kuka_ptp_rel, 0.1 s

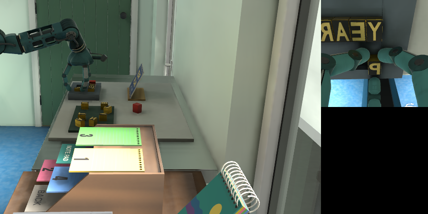R joints -36 7 100 28 -79 134, 361 260 53, 0 -3 -100, -12 -99 3, 33, tips 0 -16 152, 12 7 153, -38 22 154. Torso joints 845. Camera 1122 -1120 517, -28 90 -33, 95 31 5

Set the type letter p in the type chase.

PTP_REL {A1 0.02, A2 -0.04, A3 0.22, A4 -0.01, A5 -0.16, A6 0.07}
GRIP(29.0)
SET_thumb({thumb_x 0.0, thumb_y 0.9, thumb_z 1.9})
SET_index({index_x -1.4, index_y -1.2, index_z 0.1})
